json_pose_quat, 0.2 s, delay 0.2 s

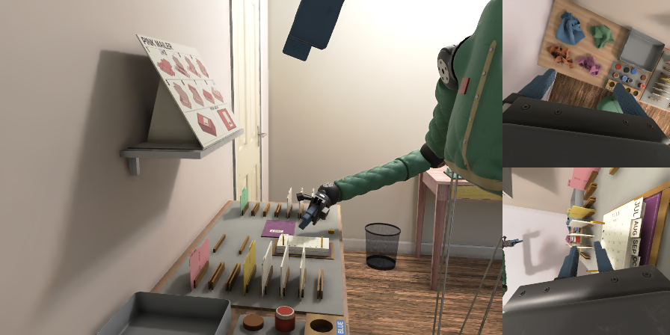R 541 -287 101, 47 85 -24, 25 -39 -89, 30. L 587 762 604, 36 2 -93, 4 -100 0, 110. Base. Camera 599 1050 573, 9 -97 -21, -100 -9 -1
{"right": {"position": [0.541, -0.287, 0.101], "rotation": [0.552, -0.786, 0.036, -0.276], "gripper": 0.030}, "left": {"position": [0.587, 0.762, 0.604], "rotation": [0.005, -0.983, -0.021, -0.184], "gripper": 0.110}, "base": [0.000, 0.000, 0.000]}

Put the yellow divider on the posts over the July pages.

{"right": {"position": [0.571, -0.240, 0.119], "rotation": [0.505, -0.809, -0.108, -0.281]}}
